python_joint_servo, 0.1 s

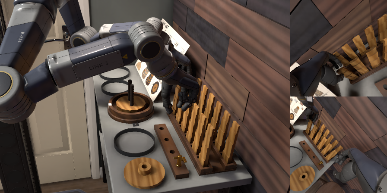R joints 102 57 -85 110 71 -69 -18, 398 -371 274, 0 0 -100, 94 34 0, 26, tips 15 26 124, 24 67 125, 6 67 125, -10 40 66, -21 39 59. L joints -21 26 -15 77 -15 -72 37, 536 -15 161, 0 0 -100, -100 1 0, 22, tips 15 -28 125, 24 -66 126, 6 -65 125, -10 -40 66, -21 -39 60. Torso joints 789. Base. Camera 149 -1027 703, 21 84 -50, 97 -23 3
right.servo_j([1.786, 0.992, -1.486, 1.920, 1.234, -1.210, -0.317])
right.gripper.move(0.026)
right.move_thumb(0.015, 0.026, 0.124)
right.move_index(0.024, 0.067, 0.125)
right.move_middle(0.006, 0.067, 0.125)
right.move_ring(-0.010, 0.040, 0.066)
right.move_little(-0.021, 0.039, 0.059)
left.servo_j([-0.361, 0.457, -0.268, 1.350, -0.254, -1.264, 0.641])
left.gripper.move(0.022)
left.move_thumb(0.015, -0.028, 0.125)
left.move_index(0.024, -0.066, 0.126)
left.move_middle(0.006, -0.065, 0.125)
left.move_ring(-0.010, -0.040, 0.066)
left.move_little(-0.021, -0.039, 0.060)
torso.move(0.789)
base.move(0.000, 0.000, 0.000)

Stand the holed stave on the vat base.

right.gripper.move(0.025)
right.move_thumb(0.015, 0.027, 0.124)
right.move_little(-0.021, 0.039, 0.060)
left.servo_j([-0.362, 0.450, -0.269, 1.330, -0.261, -1.238, 0.653])
left.gripper.move(0.012)
left.move_thumb(0.015, -0.033, 0.125)
left.move_index(0.024, -0.060, 0.126)
left.move_middle(0.006, -0.061, 0.125)
left.move_ring(-0.011, -0.040, 0.066)
left.move_little(-0.020, -0.039, 0.060)
